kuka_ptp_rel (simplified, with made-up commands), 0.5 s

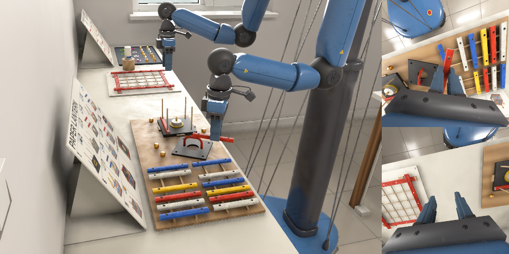R joints 19 7 104 0 -111 -19, 451 -343 169, 1 0 -100, 0 100 0, 45. L joints -3 -4 108 0 -104 -25, 411 199 123, 0 0 -100, 48 88 1, 15. Torso joints 805. Base. Camera 721 1027 611, -24 -85 -47, -97 25 3

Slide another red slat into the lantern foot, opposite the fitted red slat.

L: PTP_REL {A1 -9.00, A2 1.93, A3 2.06, A4 -0.35, A5 -3.70, A6 -11.57}
L: GRIP(9.1)
